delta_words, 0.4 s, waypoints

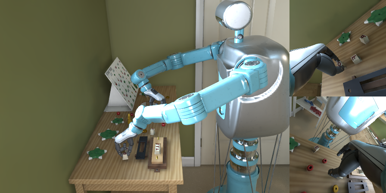R 34 631 1291, 0 100 0, 87 0 -49, 38, tips 15 10 124, 15 83 125, 6 44 74. L -138 693 991, 0 100 0, 99 0 13, 6, tips 15 -33 124, 15 -63 125, 7 -44 64. Base. Camera 729, -3 38 92, 100 7 0

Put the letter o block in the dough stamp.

R right 0 close 1t500500500i500499500m500500500 L right 7 up 48 away 3 cw 1 close 6t501489497i502511496m500499499 B500500500
